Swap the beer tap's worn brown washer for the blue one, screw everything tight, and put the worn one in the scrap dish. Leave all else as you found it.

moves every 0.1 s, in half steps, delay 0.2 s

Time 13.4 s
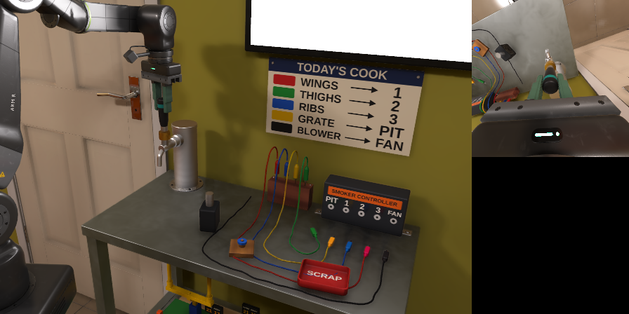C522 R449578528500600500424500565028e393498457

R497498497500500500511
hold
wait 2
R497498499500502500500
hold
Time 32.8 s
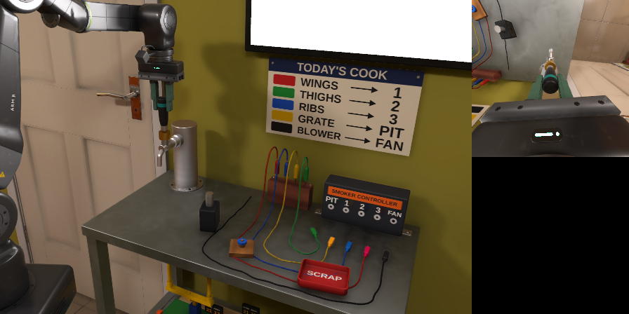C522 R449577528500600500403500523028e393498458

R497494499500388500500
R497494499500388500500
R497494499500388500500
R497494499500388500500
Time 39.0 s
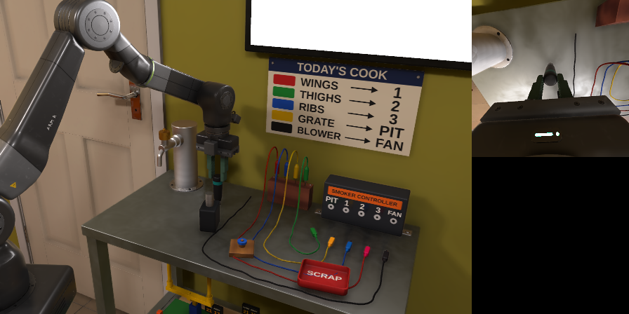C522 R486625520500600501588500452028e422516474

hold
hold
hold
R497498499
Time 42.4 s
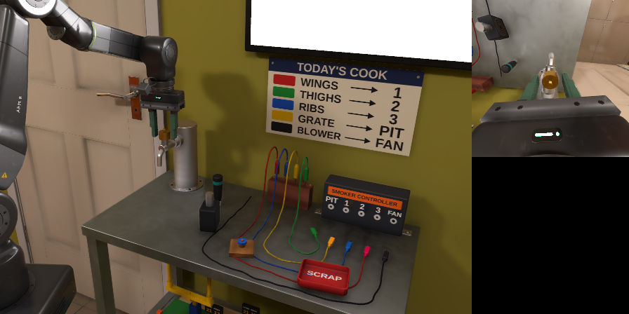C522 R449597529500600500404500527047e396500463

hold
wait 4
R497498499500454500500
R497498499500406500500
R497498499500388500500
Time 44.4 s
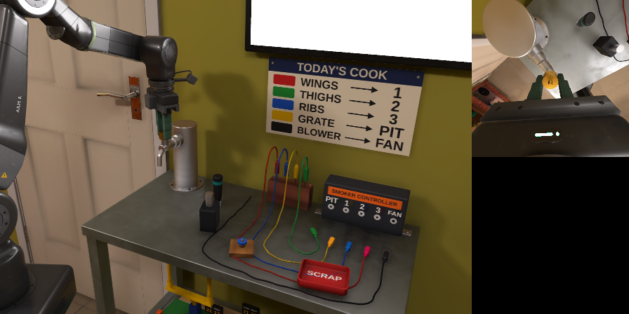C522 R449597528500600500563500422029e395500463

R498498501500388500500
R498498501500388500500
R498498501500388500500
R498498501500386500500
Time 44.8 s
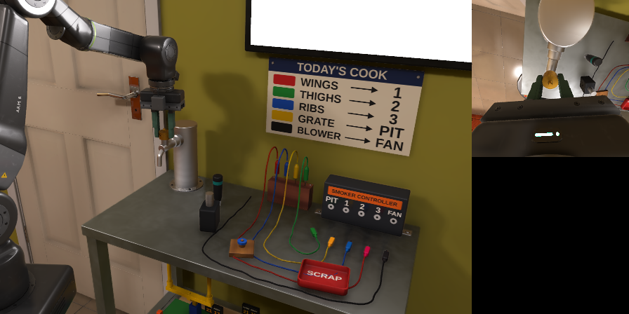C522 R449597528500600500600500495029e395500463

R498498501500386500500
R498498501500388500500
R497498499500388500500
R497498499500388500500
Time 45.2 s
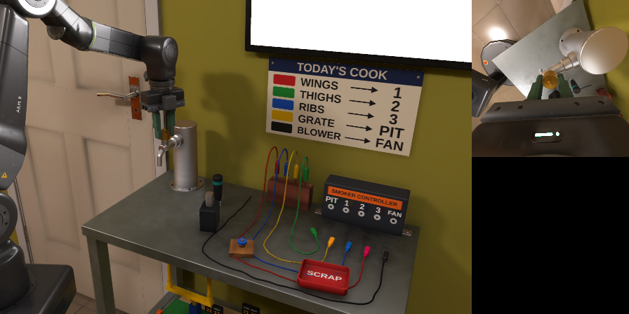C522 R449597528500600500571500571029e396500463

R497498499500388500500
R497498499500386500500
R497498499500386500500
R497498499500388500500
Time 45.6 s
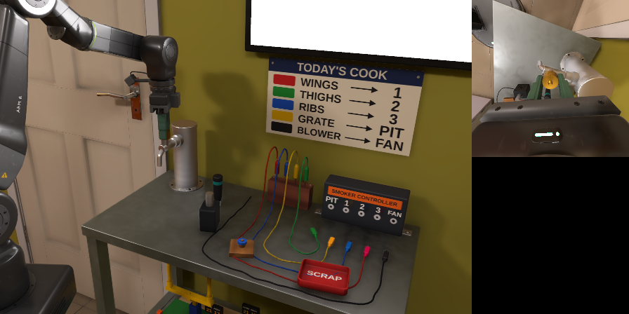C522 R449597528500600500495500600029e396500463

R497498499500396500500
R497498499500434500500
R497498499500476500500
R497498499500496500500
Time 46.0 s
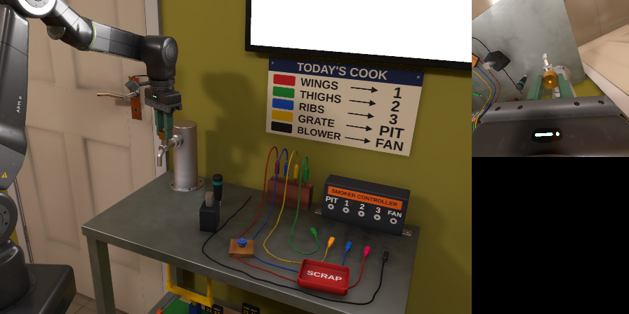C522 R449597528500600500427500568029e396500463

hold
R497498499500500500512
hold
hold
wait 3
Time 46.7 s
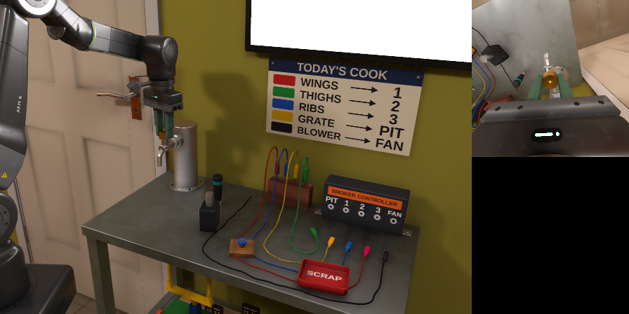C522 R449597528500600500424500565029e396500463

R497498499500508500500
R499500498500546500500
R499500498500588500500
R499498498500608500500
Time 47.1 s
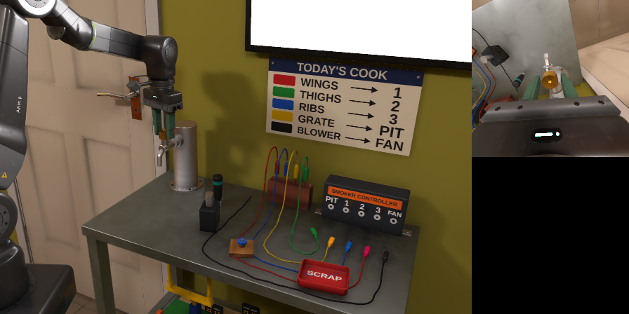C522 R449596529500600500425500566041e395500463

R497498497500612500500
R497498497500612500500
R497498499500612500500
R499498498499612498500
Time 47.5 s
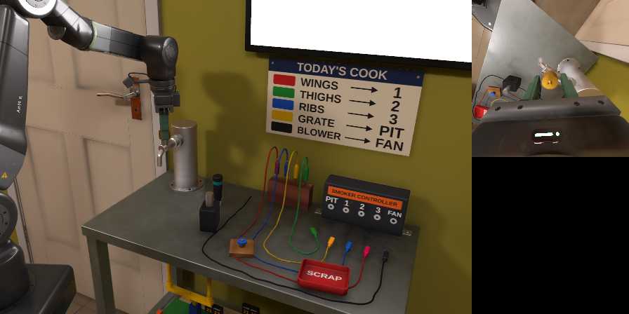C522 R449597528500600500488500599041e396500463

R499498498499612498500
R497498499500612500500
R497498499500612500500
R499498498500614500500
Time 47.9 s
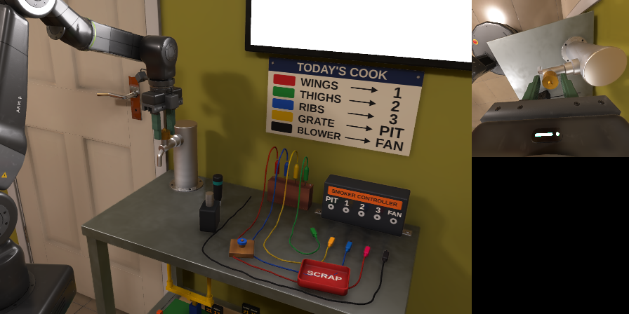C522 R449597528500600500566500576041e395500463

R499500498500614500500
R499500498500612500500
R497498499500612500500
R497498499500612500500
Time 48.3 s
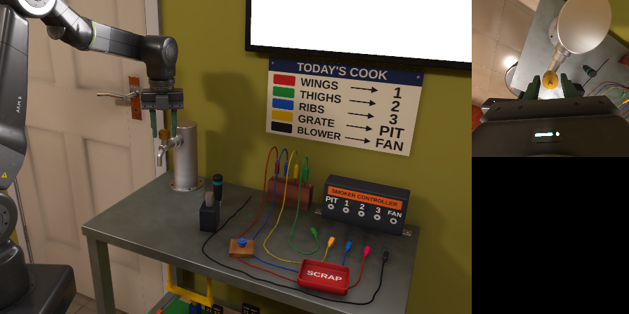C522 R449597528500600500600500501041e396500463

R497498499500612500500
R499498498500612500500
R499498496500612500500
R497498497500612500500
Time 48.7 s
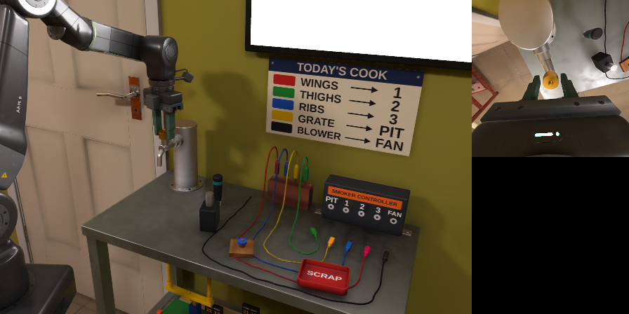C522 R449597529500600500568500427041e396500463

R497498499500612500500
R497498499500612500500
R499500498500612500500
R499498498499614498500
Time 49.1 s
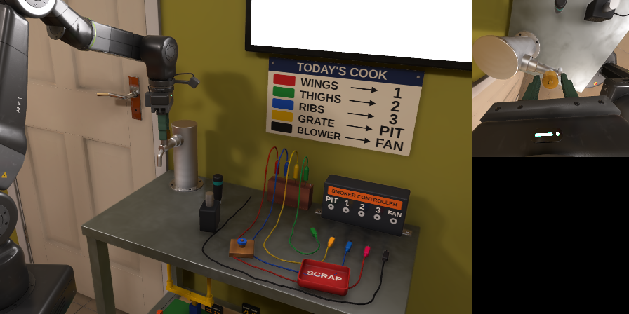C522 R449596528500600500492500400041e396500463

R499498498499614498500
R497498499500612500500
R497500499502612499500
R497500499500612500500
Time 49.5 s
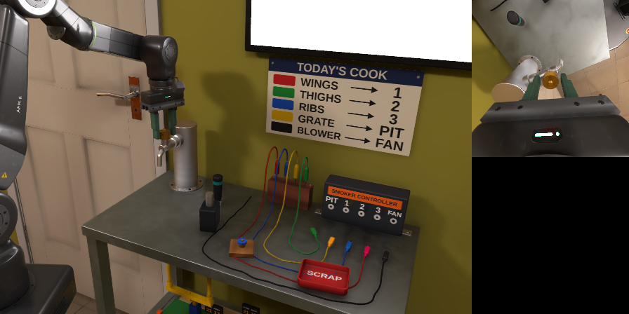C522 R449596528500600500420500439041e396500463

R497498499500604500500
R499498498500566500500
hold
R499498498500504500500
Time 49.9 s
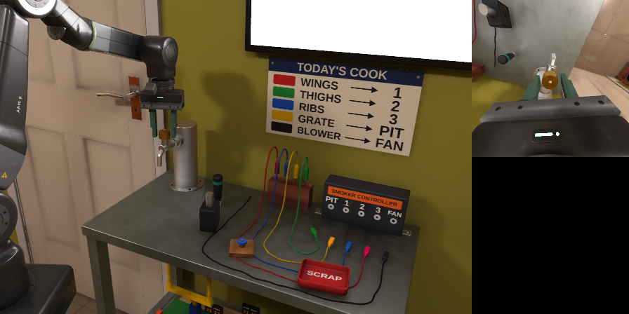C522 R449597529500600500401500516041e396500463

R497498499500500500460
hold
hold
hold
hold
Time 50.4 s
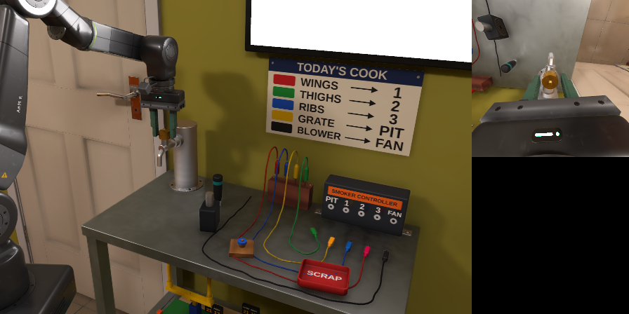C522 R449597528499600500404500526041e396500463

hold
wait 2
R497498499500454500500
R497498499502408499500
R497498499502390499500
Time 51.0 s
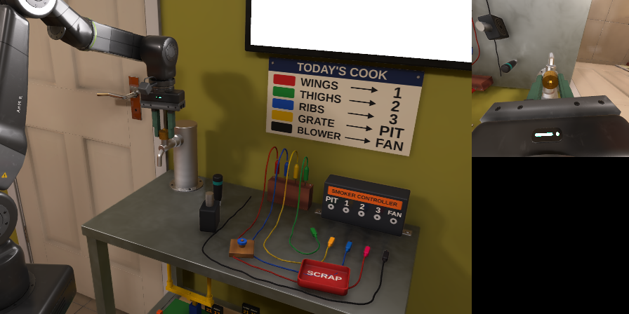C522 R449597528500600500404500526030e396500463

R497498499502388499500
R497498499502388499500
R497498499502388499500
R497498499502388499500
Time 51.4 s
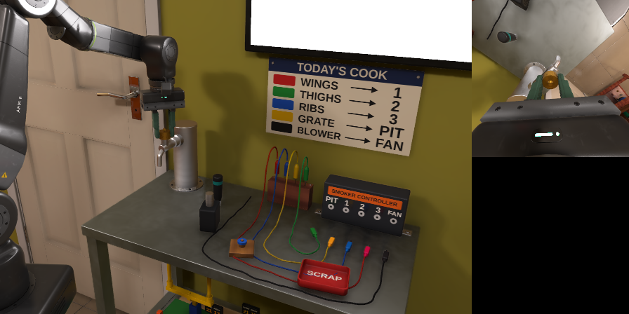C522 R449597528500600500411500454030e396500463

R497498499500386500500
R497498499501386502500
R497498499501388502500
R497498499501388502500
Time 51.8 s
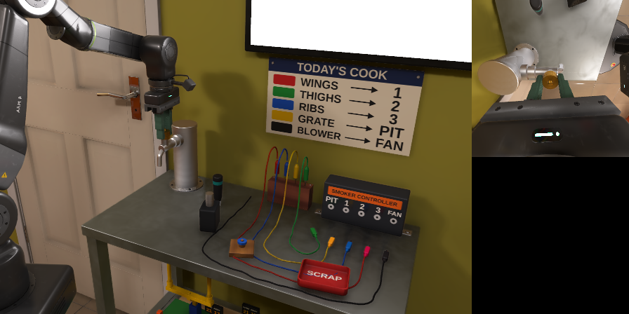C522 R449596528500600500475500403030e395500463

R497498499501388502500
R497498499501388502500
R497498499501388502500
R497498499501388502500
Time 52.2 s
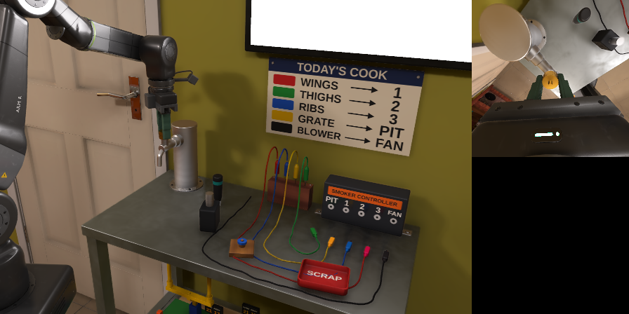C522 R449596528500600500555500416030e395500463

R497498499501388502500
R497498499501388502500
R497498499501388502500
R497498499500386500500
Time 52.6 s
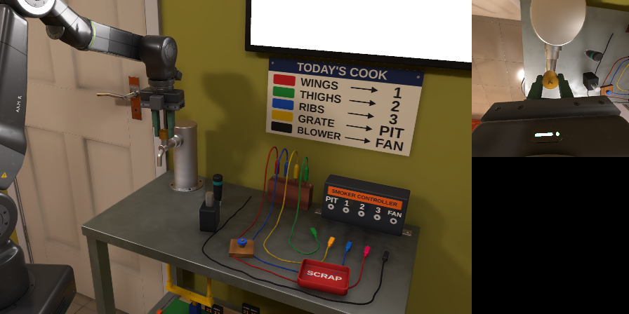C522 R449596528501600500599500484030e395500463

R497498499498386501500
R497498499498388501500
R497498499498388501500
R497498499498388501500
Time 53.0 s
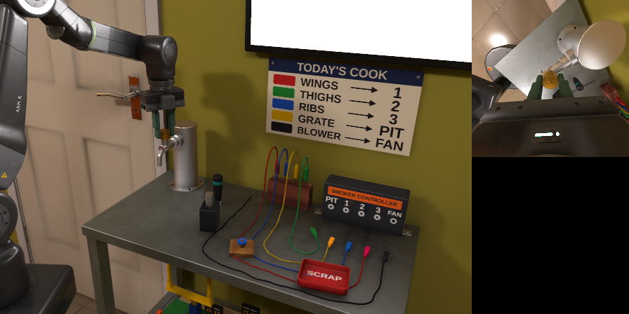C522 R449596528500600500578500563030e395500462

R497498499500388500500
R497498499500388500500
R497498499500388500500
R497498499500388500500
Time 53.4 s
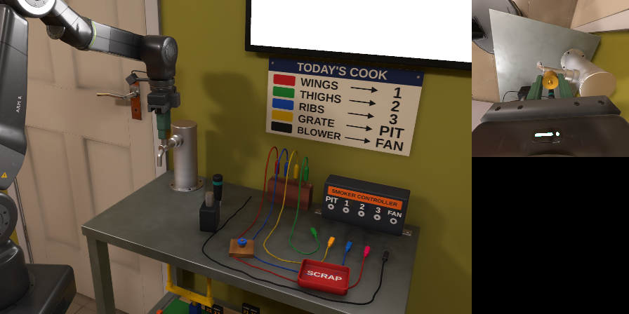C522 R449596528500600500496500600030e395500463

R497498499500394500511
R497498499500432500500
hold
hold
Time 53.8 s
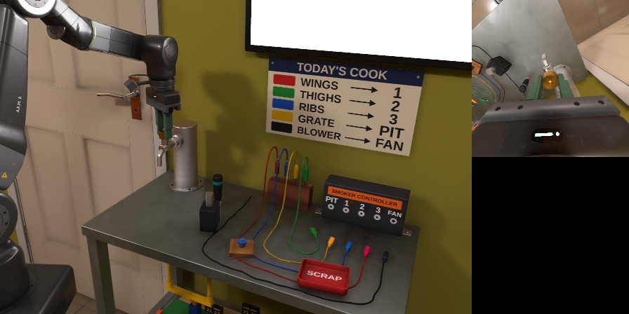C522 R449596528500600500427500568030e396500463

hold
hold
R499498498500508500500
R499498498500546500500
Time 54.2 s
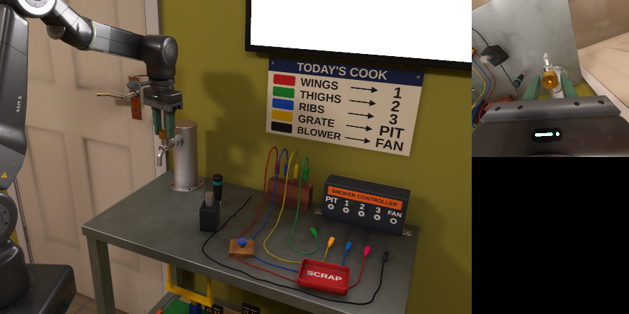C522 R449596528500600500424500565041e395500463

R497498497500588500500
R497498497500608500500
R497498499499612498500
R499500498499612498500
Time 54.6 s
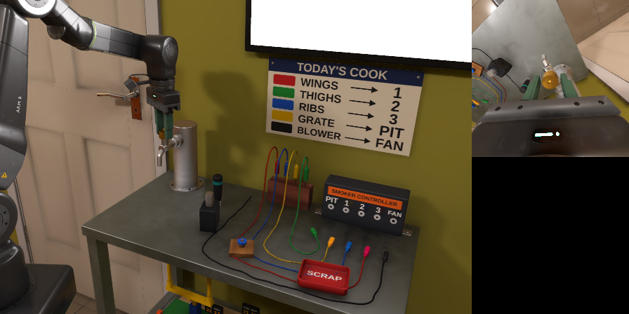C522 R449596528500600500450500586041e396500463

R499500498500612500500
R499498498500612500500
R497498499500612500500
R497498499500612500500
